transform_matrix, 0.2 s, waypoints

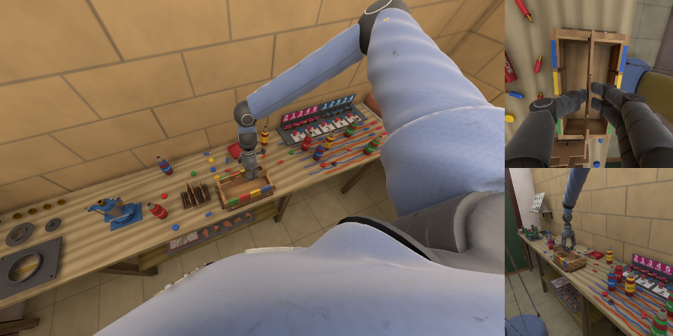R 574 -126 951, -6 1 -100, -99 -13 6, 0, tips 0 -11 176, 15 10 178, -15 10 178. Base. Head -15 57. Camera 125 -24 1728, 52 -14 -84, -26 -97 0
matrix: 0.130 -0.990 -0.062 0.574 -0.991 -0.131 0.005 -0.126 -0.013 0.061 -0.998 0.951; gripper: 0.000; thumb: 0.000 -0.011 0.176; index: 0.015 0.010 0.178; middle: -0.015 0.010 0.178
base: 0.000 0.000 0.000
head: -0.260 0.994

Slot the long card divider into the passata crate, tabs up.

matrix: 0.131 -0.990 -0.059 0.574 -0.991 -0.131 0.001 -0.124 -0.008 0.059 -0.998 0.945; thumb: 0.000 0.002 0.170; index: 0.015 -0.002 0.173; middle: -0.015 -0.002 0.173
